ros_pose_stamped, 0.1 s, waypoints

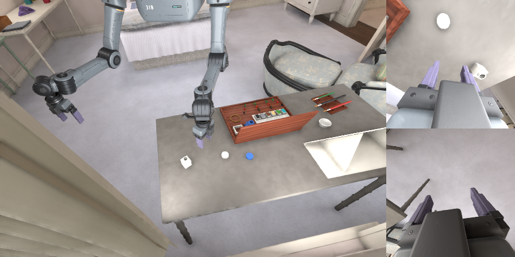R 519 -438 167, 0 0 -100, 0 -100 0, 94. L 489 248 94, 2 1 -100, 91 -42 1, 54. Base. Camera 992 375 789, -62 -22 -75, -23 97 -9
right_pose: {position: {x: 0.5192, y: -0.4385, z: 0.1667}, orientation: {x: 1.000, y: 0.000, z: 0.000, w: 0.000}}
right_gripper: {position: 0.0940}
left_pose: {position: {x: 0.4889, y: 0.2484, z: 0.0936}, orientation: {x: 0.841, y: 0.540, z: 0.010, w: 0.000}}
left_gripper: {position: 0.0544}
base: {forward: 0.0000, left: 0.0000, turn_left: 0.000}

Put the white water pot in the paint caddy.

right_pose: {position: {x: 0.5192, y: -0.4389, z: 0.1664}, orientation: {x: 1.000, y: 0.000, z: 0.000, w: 0.000}}
left_pose: {position: {x: 0.5268, y: 0.2146, z: 0.0861}, orientation: {x: 0.879, y: 0.476, z: 0.004, w: 0.000}}
base: {forward: -0.0002, left: -0.0001, turn_left: 0.000}
